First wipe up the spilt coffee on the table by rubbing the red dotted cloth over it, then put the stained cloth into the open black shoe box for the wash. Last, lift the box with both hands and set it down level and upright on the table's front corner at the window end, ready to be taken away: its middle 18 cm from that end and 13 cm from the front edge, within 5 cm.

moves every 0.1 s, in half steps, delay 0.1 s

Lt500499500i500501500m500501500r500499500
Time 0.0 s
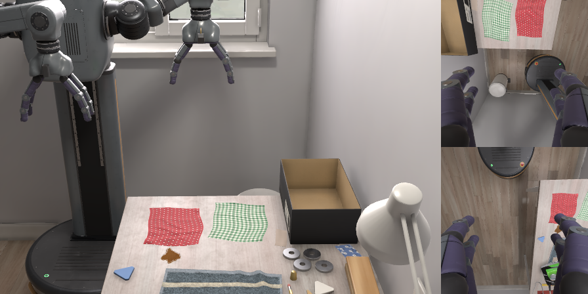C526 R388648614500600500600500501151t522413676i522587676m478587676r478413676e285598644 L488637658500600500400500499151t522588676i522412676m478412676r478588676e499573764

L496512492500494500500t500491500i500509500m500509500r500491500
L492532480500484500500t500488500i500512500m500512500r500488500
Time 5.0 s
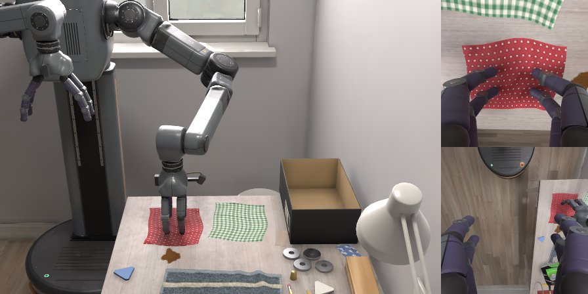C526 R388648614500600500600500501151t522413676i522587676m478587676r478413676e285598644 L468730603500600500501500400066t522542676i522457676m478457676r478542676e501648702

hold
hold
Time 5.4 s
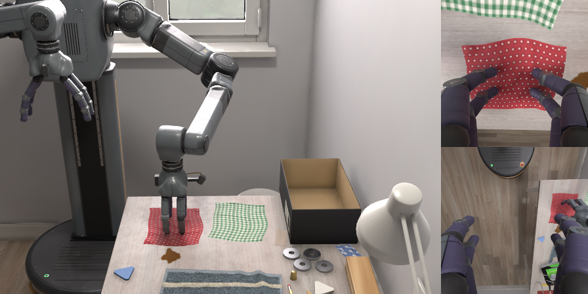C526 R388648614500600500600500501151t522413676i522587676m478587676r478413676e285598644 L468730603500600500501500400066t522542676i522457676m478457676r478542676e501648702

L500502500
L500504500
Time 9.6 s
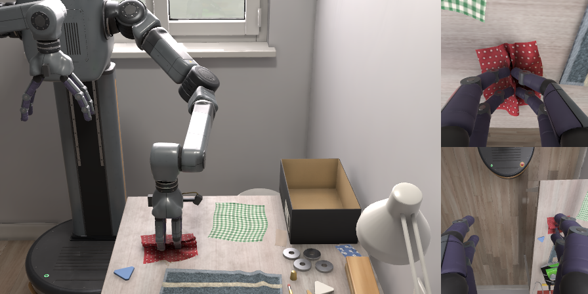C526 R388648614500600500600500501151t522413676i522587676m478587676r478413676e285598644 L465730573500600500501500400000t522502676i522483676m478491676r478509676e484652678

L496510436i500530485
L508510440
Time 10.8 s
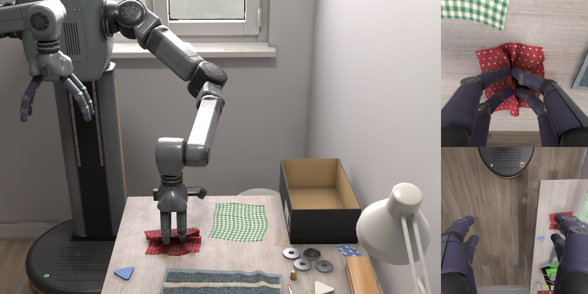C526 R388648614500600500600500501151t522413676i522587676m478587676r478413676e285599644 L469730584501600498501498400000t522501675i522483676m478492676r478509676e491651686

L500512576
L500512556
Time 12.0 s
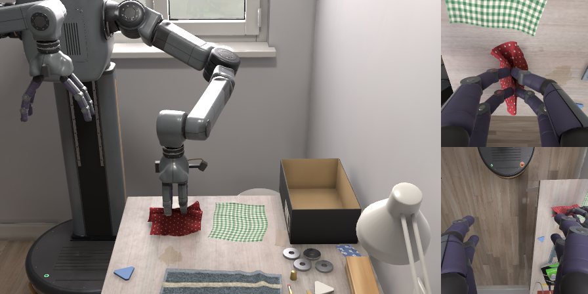C526 R388648614500600500600500501151t522413676i522587676m478587676r478413676e285598644 L469715599500600500501500400000t522501675i522483676m478492676r478509676e502643699

L546428511501500498500
L567436516502500494500
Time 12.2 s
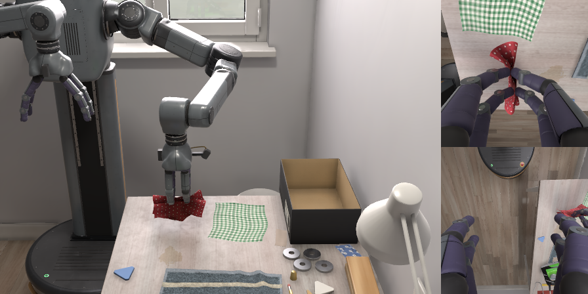C526 R388648614500600500600500501151t522413676i522587676m478587676r478413676e285598644 L473706599501600500501500400000t522501675i522483676m478492676r478509676e504639700

L582446519502500494500
L591458520500500493500
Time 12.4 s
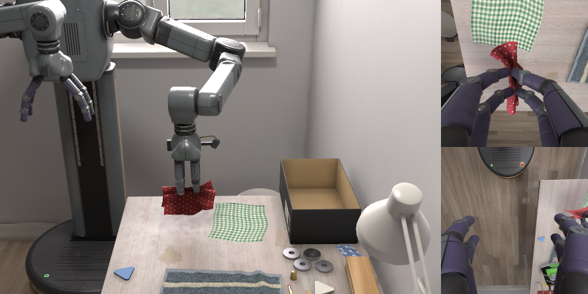C526 R388648614500600500600500501151t522413676i522587676m478587676r478413676e285599644 L481700601503600500501500400000t522501675i522483676m478492676r478509676e507635703

L594464523500500493500
L594464520503500492500
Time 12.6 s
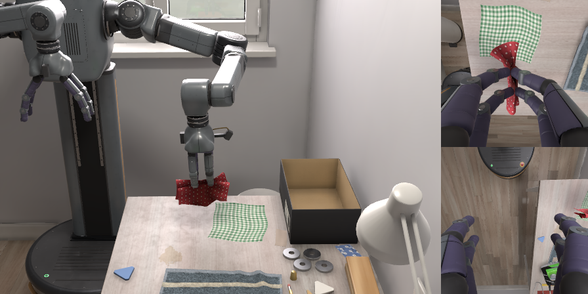C526 R388648614500600500600500501151t522413676i522587676m478587676r478413676e285598644 L491696604506600500501500400000t522501675i522483676m478492676r478509676e509630707

L594464520503500492500
L593464521500500493500
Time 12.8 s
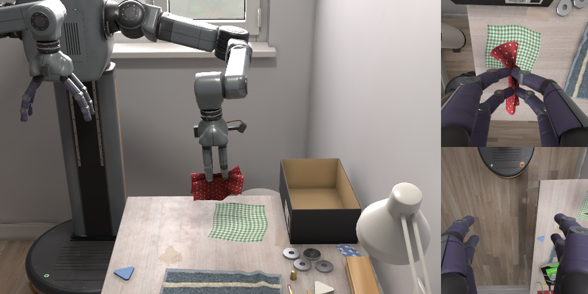C526 R388648614500600500600500501151t522413676i522587676m478587676r478413676e285599644 L504691606509600501501501400000t522501675i522483676m478492676r478509676e512623711

L594462523500500493500
L594464523501500491500
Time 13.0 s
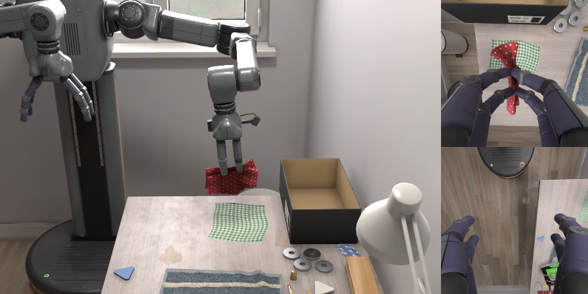C526 R388648614500600500600500501151t522413676i522587676m478587676r478413676e285599644 L512688608511599501501501400000t522501675i522483676m478492676r478509676e512621713

L594468520501500491500
L597470519500500493500
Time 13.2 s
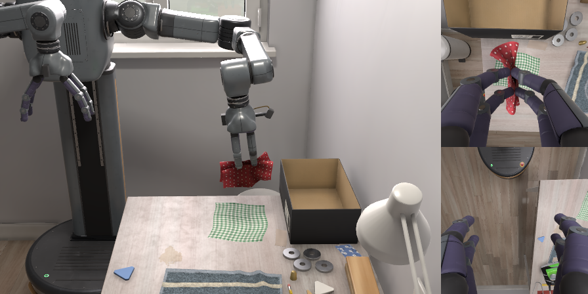C526 R388648614500600500600500501151t522413676i522587676m478587676r478413676e285599644 L523684611514599501501501400000t522501675i522483676m478492676r478509676e513617715

L597476522499500494500
L599480523501500496500
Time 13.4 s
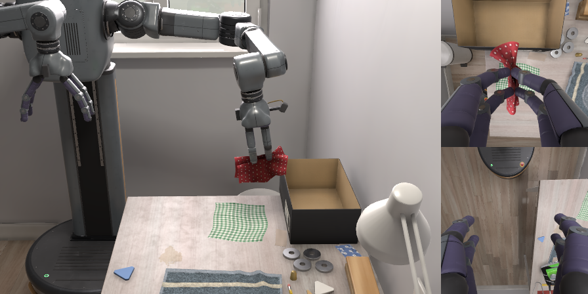C526 R388648614500600500600500501151t522413676i522587676m478587676r478413676e285599644 L533681613516599501501501400000t522501675i522483676m478492676r478509676e514615717

L600486524
L600490522
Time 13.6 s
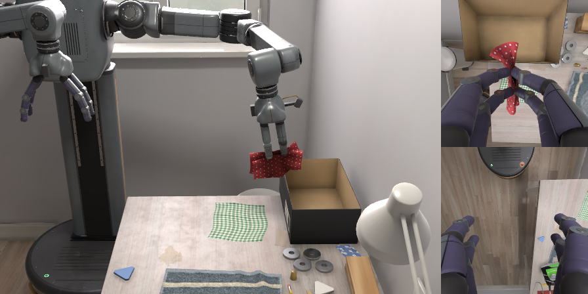C526 R388648614500600500600500501151t522413676i522587676m478587676r478413676e285599644 L544679615517599501501501400000t522501675i522483676m478492676r478509676e514613719

L600498522
L595508521
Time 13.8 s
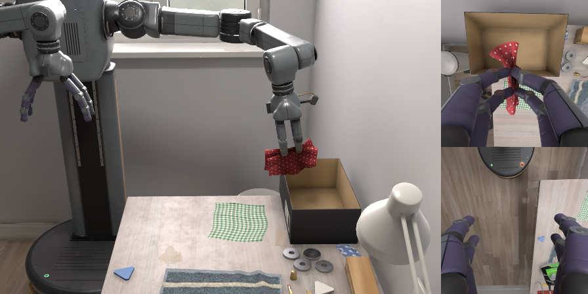C526 R388648614500600500600500501151t522413676i522587676m478587676r478413676e285599644 L555678618517599502501501400000t522501675i522483676m478492676r478509676e514612719

L582532519
L564554513
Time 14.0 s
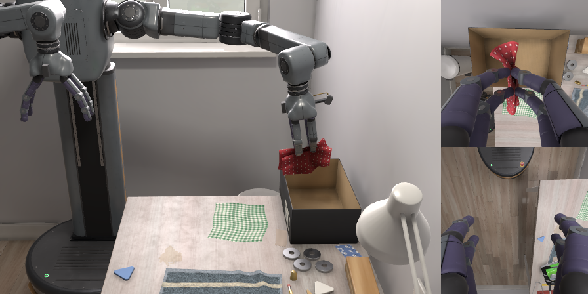C526 R388648614500600500600500501151t522413676i522587676m478587676r478413676e285599644 L568681621517599502501501400000t522501675i522483676m478492676r478509676e514615717

L539572508
L518582503
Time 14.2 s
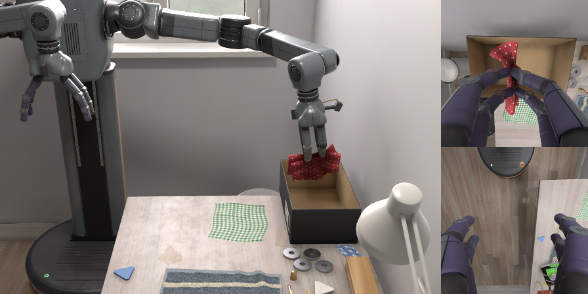C526 R388648614500600500600500501151t522413676i522587676m478587676r478413676e285599644 L572686622517599502501502400000t522501675i522483676m478492676r478509676e513616716

L503586500
L500586500
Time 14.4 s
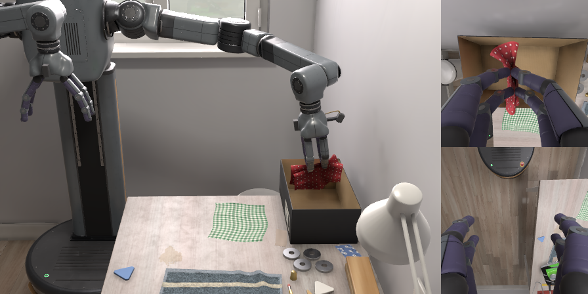C526 R388648614500600500600500501151t522413676i522587676m478587676r478413676e285599644 L573696622517599502501502400000t522501675i522483676m478492676r478509676e513619714

L498586499
L499582502
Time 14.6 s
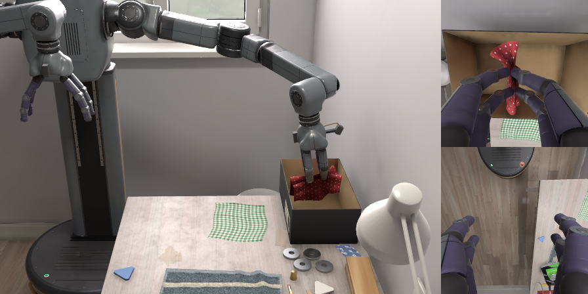C526 R388648614500600500600500501151t522413676i522587676m478587676r478413676e285598644 L573705622517599502501502400000t522501675i522483676m478492676r478509676e512622713

L498566499
L500548500
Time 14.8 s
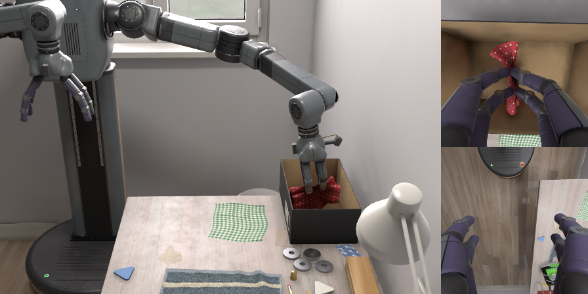C526 R388648614500600500600500501151t522413676i522587676m478587676r478413676e285599644 L573714622517599502501502400000t522501675i522483676m478492676r478509676e511626712

L500524500
L497506500
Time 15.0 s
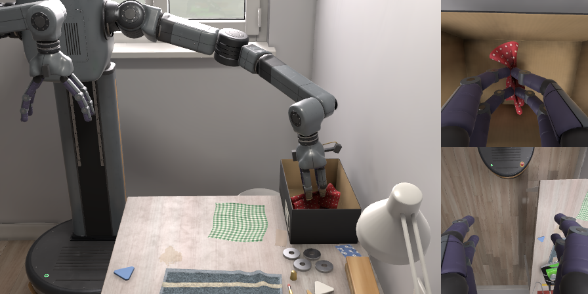C526 R388648614500600500600500501151t522413676i522587676m478587676r478413676e285598644 L573719622517598502501502400000t522501675i522483676m478492676r478509676e510628710

hold
hold
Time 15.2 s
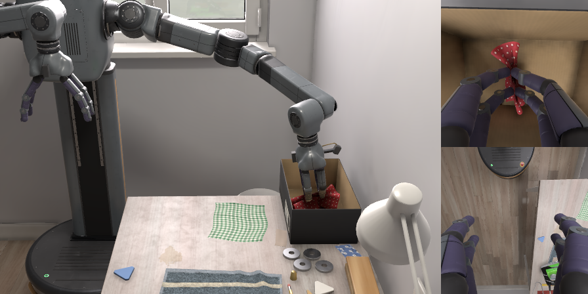C526 R388648614500600500600500501151t522413676i522587676m478587676r478413676e285598644 L573719622517598502501501400000t522501675i522483676m478492676r478509676e510629710

hold
hold
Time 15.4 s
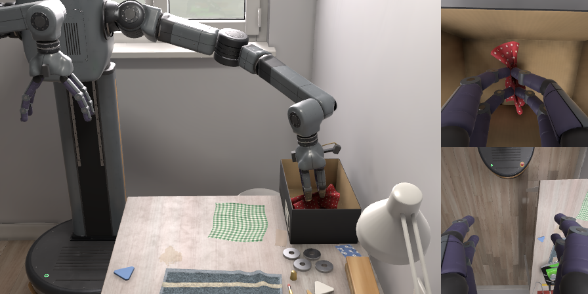C526 R388648614500600500600500501151t522413676i522587676m478587676r478413676e285598644 L573719622517598502501501400000t522501675i522483676m478492676r478509676e510629710

hold
hold
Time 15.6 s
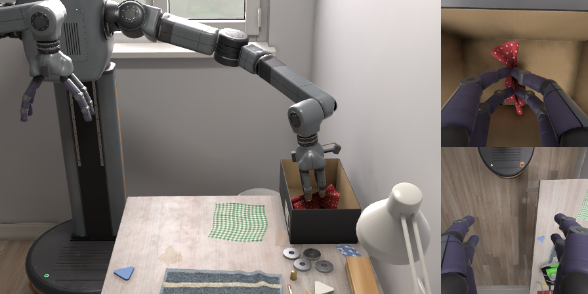C526 R388648614500600500600500501151t522413676i522587676m478587676r478413676e285599644 L573719622517598502501501400000t522501675i522483676m478492676r478509676e510629711

Lt500484490i500527487m500528485r500472485
Lt500498496i500515494m500512493r500488493
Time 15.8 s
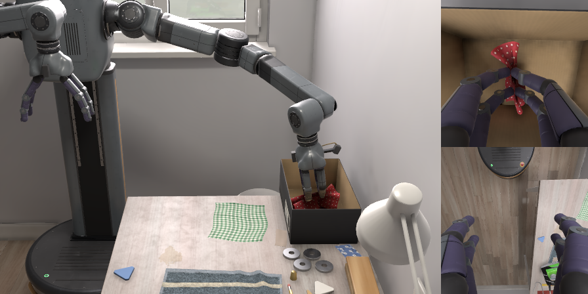C526 R388648614500600500600500501151t522413676i522587676m478587676r478413676e285599644 L573719622517598502501501400000t522501675i522483676m478492676r478509676e510629711

L500500500t500514500i500501499m500494499r500506499
Lt500519501i500495501m500487500r500512500
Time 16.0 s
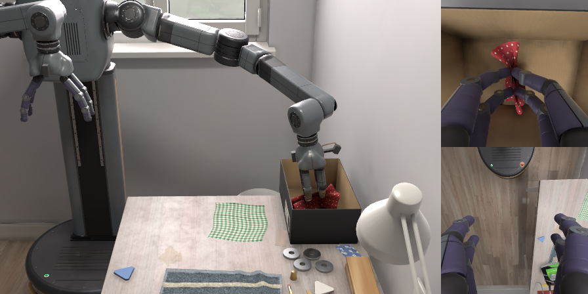C526 R388648614500600500600500501151t522413676i522587676m478587676r478413676e285598644 L573719622517598502501501400000t522504675i522485675m478492676r478510676e510629710

Lt500519502i500491502m500485501r500514501
Lt500510501i500492502m500489501r500510501
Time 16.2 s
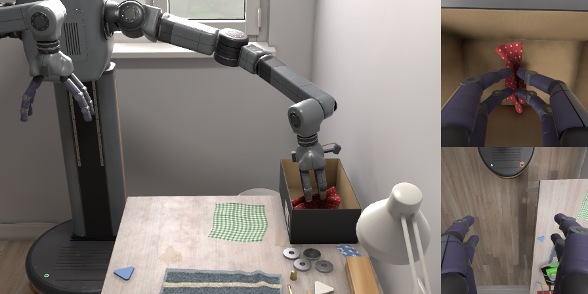C526 R388648614500600500600500501151t522413676i522587676m478587676r478413676e285599644 L573719622517598502501501400014t522516675i522483675m478485675r478516675e510629710

Lt500503500i500497500m500496500r500504500
Lt500499500
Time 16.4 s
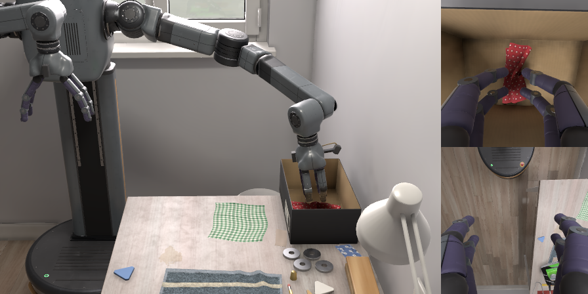C526 R388648614500600500600500501151t522413676i522587676m478587676r478413676e285598644 L573719622517598502501501400025t522523676i522478676m478478676r478522676e510629710

L500486503t500507500i500492500m500493500r500507500
L500462507
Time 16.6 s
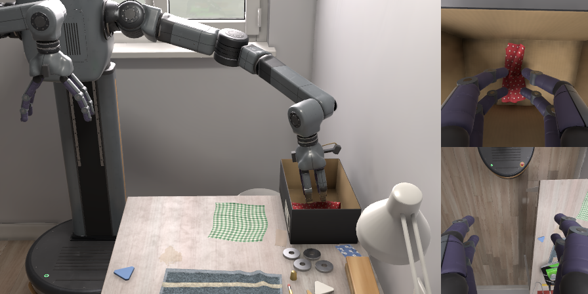C526 R388648614500600500600500501151t522413676i522587676m478587676r478413676e285598644 L573719622517598502501501400025t522522676i522478676m478478676r478522676e510629710

L501440513
L501430516497498500500m500497500r500503500
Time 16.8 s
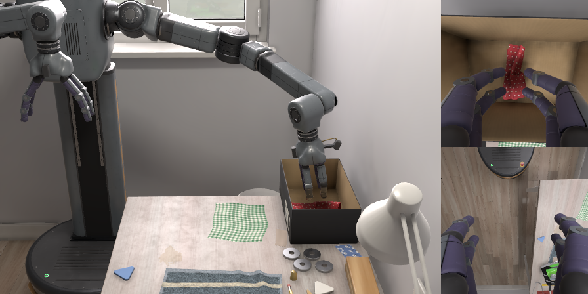C526 R388648614500600500600500501151t522413676i522587676m478587676r478413676e285599644 L573714623518598502501501400037t522528676i522472676m478473676r478528676e511626712

L501428520
L501428526
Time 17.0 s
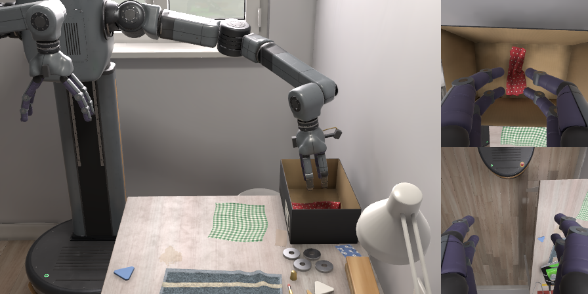C526 R388648614500600500600500501151t522413676i522587676m478587676r478413676e285599644 L573706625518598500502500400040t522529676i522470676m478471676r478529676e513622715

L504440540
L505456562
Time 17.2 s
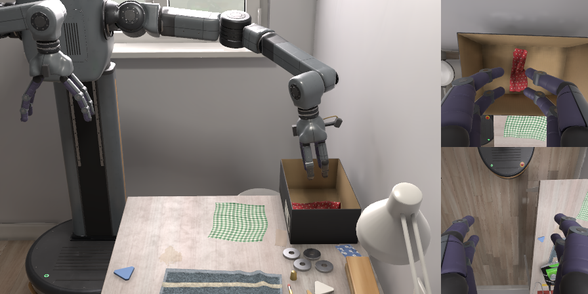C526 R388648614500600500600500501151t522413676i522587676m478587676r478413676e285599644 L574698628518598500502500400040t522530676i522470676m478471676r478529676e514615719

L505472582e496390554
L507486598499500502500e488392555
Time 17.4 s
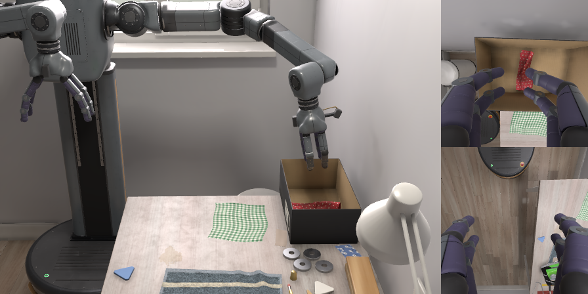C526 R388648614500600500600500501151t522413676i522587676m478587676r478413676e285599644 L574694635518598501502500400040t522530676i522470676m478471676r478529676e515605724

L507498598e485416548
L507508583e487446540
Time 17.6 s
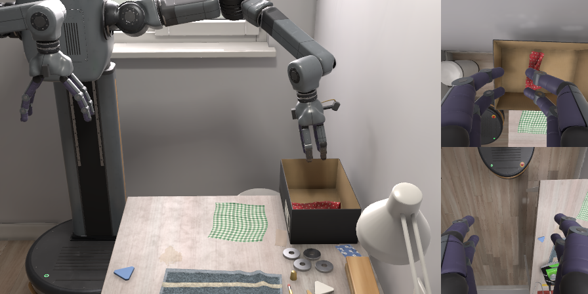C526 R388648614500600500600500501151t522413676i522587676m478587676r478413676e285598644 L575693646518598500502500400040t522530676i522470676m478471676r478529676e513593730

L506518558
L503528527
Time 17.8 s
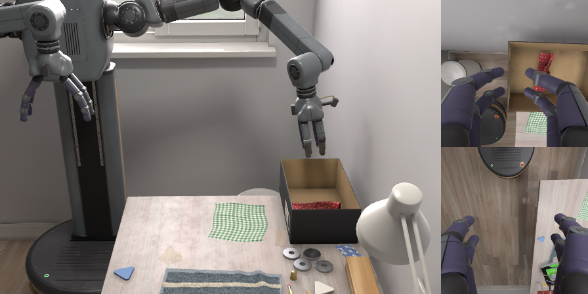C526 R388648614500600500600500501151t522413676i522587676m478587676r478413676e285599644 L575694654518598500502499400040t522530676i522470676m478471676r478529676e512586735

L503530507
L500516500
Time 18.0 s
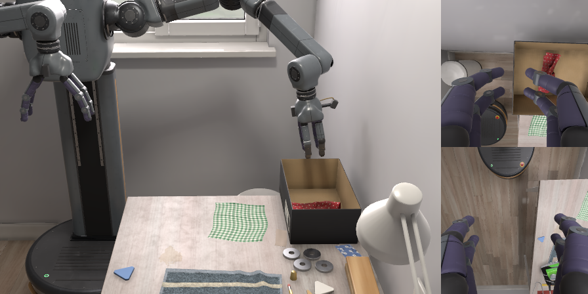C526 R388648614500600500600500501151t522413676i522587676m478587676r478413676e285598644 L576698656517598500502499400040t522530676i522470676m478471676r478529676e511586736

hold
hold
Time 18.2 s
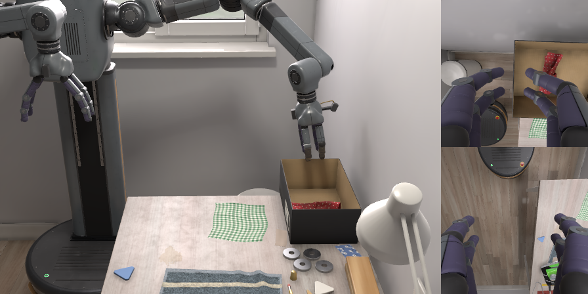C526 R388648614500600500600500501151t522413676i522587676m478587676r478413676e285598644 L576699656517599500502500400040t522530676i522470676m478471676r478529676e512587735

L499498502
hold
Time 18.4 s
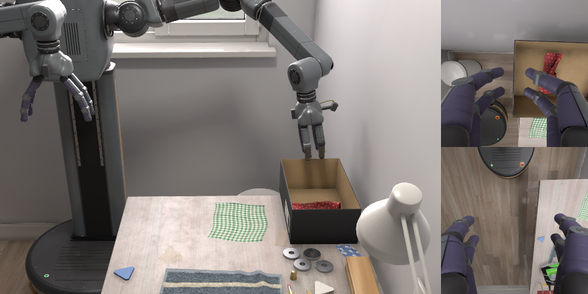C526 R388648614500600500600500501151t522413676i522587676m478587676r478413676e285598644 L576699656517599500502500400040t522530676i522470676m478471676r478529676e512587735

R503502500t500503500i500497500m500497500r500503500 L500504500t500497500i500504500m500503500r500497500
R517510500498496496500t500512500i500489500m500489500r500511500 L500518500t500495500i500506500m500505500r500495500
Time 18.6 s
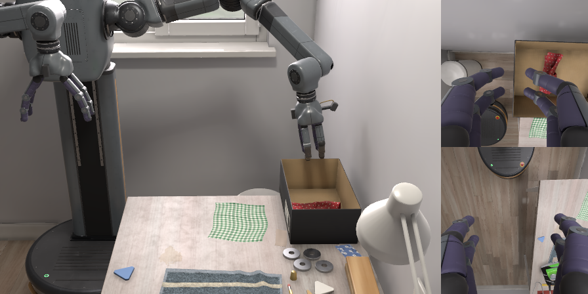C526 R388648614500600500600500501151t522413676i522587676m478587676r478413676e285598644 L576699656517599500502500400040t522530676i522470676m478471676r478529676e512587735

R536520501494492491500i500488500m500488500r500512500 L502534501t500495500
R549526503493490490500t500510500i500489500m500489500r500511500 L502546501t500495500i500506500m500505500r500495500
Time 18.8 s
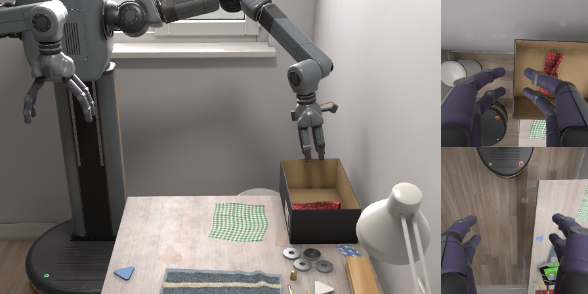C526 R390650614502600499600498503141t522420676i522580677m478580677r478420676e285599644 L576701656517599500502500400033t522526676i522474676m478474676r478526676e512587735

R555528502494488488500t500506500i500489500m500489500r500511500 L502550501t500495500i500506500m500505500r500495500
R555528502492488487500t500505500i500489500m500489500r500511500 L503546502t500495500i500506500m500505500r500495500
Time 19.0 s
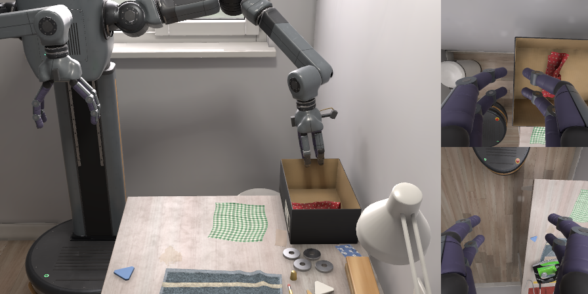C526 R396653614506600496600494507129t522426676i522574676m478574676r478426676e287601643 L576707656517599500502500400027t522523676i522477676m478476676r478524676e513590734

R553530501492488487500t500505500i500489500m500489500r500511500 L500538503501502498500t500495500i500506500m500505500r500495500
R552528503492488487500t500506500i500489500m500489500r500511500e515514496 L499520502t500495500i500506500m500505500r500495500
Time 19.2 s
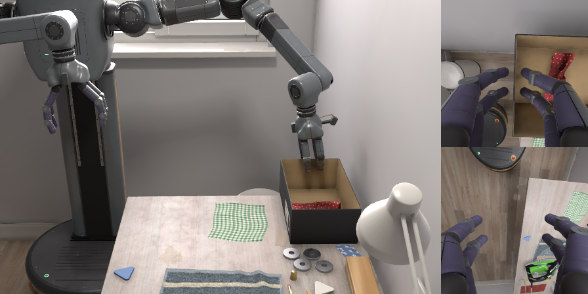C526 R403656614511599494599490512118t522429676i522567676m478567676r478433676e290603642 L576712656517599500501500400021t522520676i522481676m478479676r478521676e513593733

R552528503492490487500t500508500i500489500m500489500r500511500 L500506500t500495500i500506500m500505500r500495500
R552528503490490486500t500508500i500489500m500489500r500511500 Lt500495500i500506500m500505500r500495500
